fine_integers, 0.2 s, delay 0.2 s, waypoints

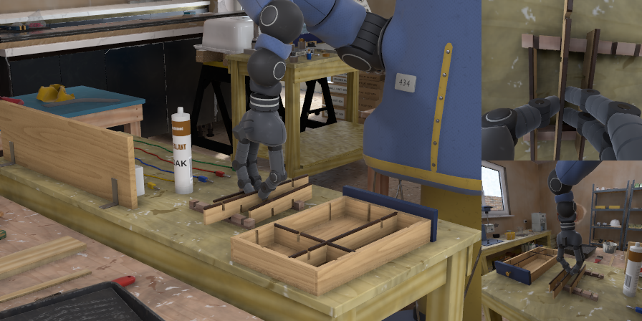R 649 -76 53, 0 -10 -100, 0 -100 10, 0, tips 0 -12 176, 15 11 177, -15 10 178. Camera 1707 989 550, -66 -70 -28, -72 69 -2
64861,-7563,5342,30431,16,-11,0,0,-1203,17550,1517,1068,17733,-1517,1025,17756

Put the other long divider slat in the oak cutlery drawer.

65970,-3236,11331,30433,10,-15,0,0,813,16501,1517,-509,16960,-1517,-647,16978
